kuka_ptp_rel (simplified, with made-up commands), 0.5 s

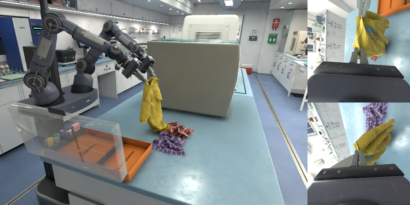R joints -35 39 -14 87 -49 21 146, 645 -5 330, 73 15 -66, -67 0 -74, 2. L joints 3 30 13 91 4 15 -108, 646 111 330, 67 -43 -61, -67 0 -74, 7. Torso joints 596. Base. Camera 1077 -946 579, -35 87 -34, 93 38 2

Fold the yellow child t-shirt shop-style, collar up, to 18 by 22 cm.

R: PTP_REL {A1 -4.47, A2 -2.15, A3 -3.25, A4 11.13, A5 0.25, A6 -2.15, A7 4.89}
R: GRIP(2.4)
L: PTP_REL {A1 1.73, A2 -3.29, A3 0.14, A4 11.88, A5 0.31, A6 -3.13, A7 1.55}
L: GRIP(7.7)
